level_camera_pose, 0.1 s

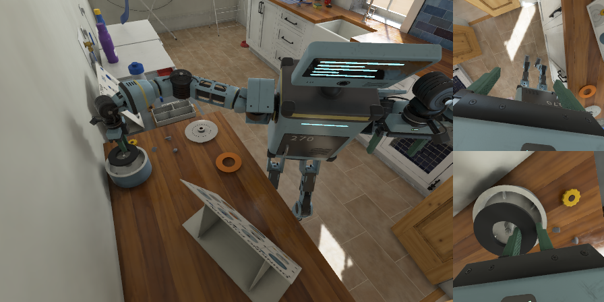R -454 737 714, 1 100 -1, -11 1 99, 31. L 495 523 481, 0 100 0, -100 0 9, 110. Base. Camera 868, -1 73 68, 100 1 0
R386684429501600499489501599031 L624631370500600500400500509110 B500500500

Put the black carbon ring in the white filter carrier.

R386690429500600498489502599000
